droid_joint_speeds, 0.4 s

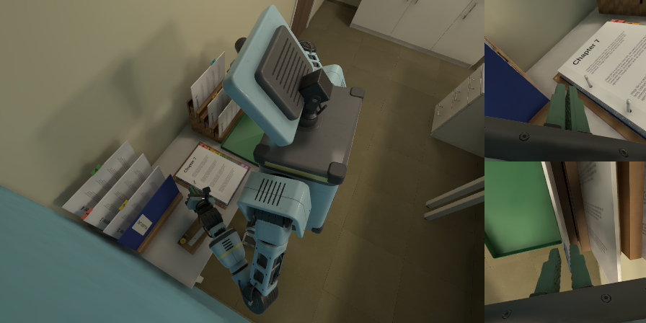R joints 67 69 -48 119 82 -102 -41, 390 -366 252, 3 0 -100, 100 -9 3, 14. L joints -8 40 -13 131 30 -32 140, 376 196 119, 74 -50 -44, -66 -49 -57, 4. Torso joints 496. Base. Camera 65 501 1126, 14 -46 -87, -92 -39 6

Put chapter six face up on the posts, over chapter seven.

[-0.15, -0.10, -0.11, 0.00, -0.18, 0.14, 0.07, 0.88, 0.00, 0.00, 0.00, 0.00, 0.00, 0.00, 0.00, 0.94, 0.000, 0.000, 0.000, 0.000]
